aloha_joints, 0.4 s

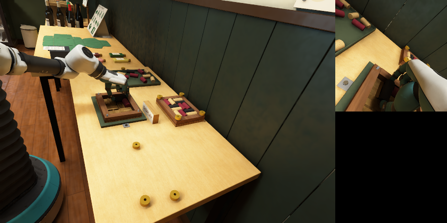R joints -23 38 92 -13 -40 72, 343 -517 39, 15 -13 -98, 76 -62 19, 29, tips 15 16 124, 15 76 126, 6 45 63, -10 43 56, -22 41 51. Torso joints 442. Base. Camera -246 -916 430, 81 24 -53, 37 -92 15
[-0.402, 0.655, 1.600, -0.228, -0.691, 1.254, 0.31, 0.015, 0.016, 0.124, 0.015, 0.076, 0.126, 0.006, 0.045, 0.063, -0.010, 0.043, 0.056, -0.022, 0.041, 0.051, 0.442, 0.000, 0.000, 0.000]

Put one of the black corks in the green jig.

[-0.403, 0.657, 1.604, -0.225, -0.694, 1.253, 0.40, 0.014, 0.011, 0.124, 0.016, 0.084, 0.126, 0.006, 0.043, 0.070, -0.010, 0.042, 0.059, -0.022, 0.040, 0.054, 0.442, 0.000, 0.000, 0.000]
